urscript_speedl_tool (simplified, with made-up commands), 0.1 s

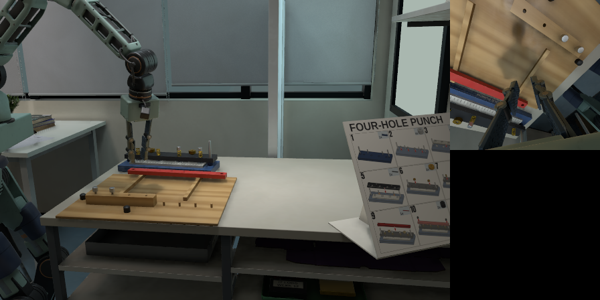R -268 312 1192, -15 97 21, -81 0 -59, 28. Base. Camera 439, -1 25 97, 100 2 0

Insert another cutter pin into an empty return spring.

speedl(in_tool([0.116, 0.216, 0.009, 0.00, 0.00, 0.00]), a=5)
rq_move(204)
set_base([0.000, 0.000, 0.00])
